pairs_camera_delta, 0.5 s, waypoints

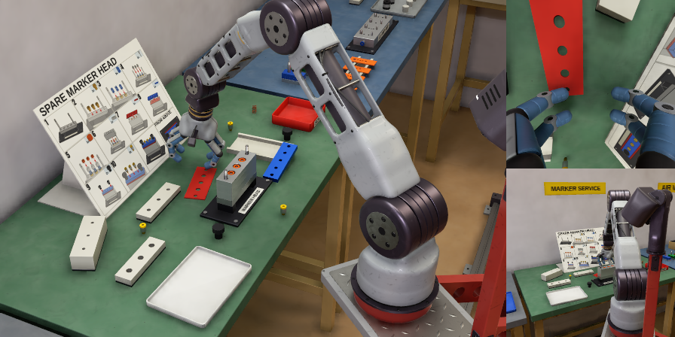R -152 -25 1917, -15 72 67, -98 -21 0, 58, tips 18 -38 137, 18 36 136, -18 36 136, -18 -36 136. Base. Camera 1078, 0 -83 -56

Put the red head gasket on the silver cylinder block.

position x=+20 y=+23 z=-68 rotation rx=-8.4 ry=+6.8 rz=-5.9 grip=-1 thumb thumb_x=+0 thumb_y=+1 thumb_z=-1 index index_x=+0 index_y=+0 index_z=+0 middle middle_x=+0 middle_y=+0 middle_z=+0 ring ring_x=+0 ring_y=+0 ring_z=+0 | base forward=+0 left=+0 turn_left=+0.0
